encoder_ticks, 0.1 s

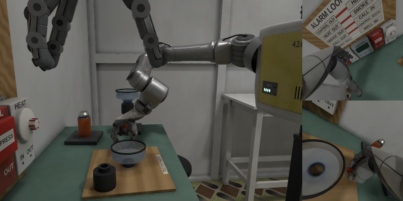R joints 73 59 -83 115 -134 83 -74, 570 -216 30, 0 0 -100, 89 -45 0, 17, tips 16 35 134, 25 68 135, 6 68 135, -11 43 71. L joints 73 70 -44 120 71 -92 63, 636 261 348, 0 0 -100, -100 0 0, 104, tips 9 10 133, 25 -112 135, 7 -113 135, -11 -113 131. Torso joints 713. Base. Camera 639 526 347, -21 -96 -19, -98 22 1
2883,2717,1103,3357,518,2996,1205,17,16,35,134,25,68,135,6,68,135,-11,43,71,2880,2844,1549,3419,2856,1005,2767,104,9,10,133,25,-112,135,7,-113,135,-11,-113,131,713,0,0,2048

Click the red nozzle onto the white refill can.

2881,2716,1102,3356,513,2994,1207,10,17,39,134,25,64,135,6,64,135,-11,43,71,2880,2845,1549,3419,2856,1005,2767,104,9,10,133,25,-112,135,7,-113,135,-11,-113,131,713,0,0,2048
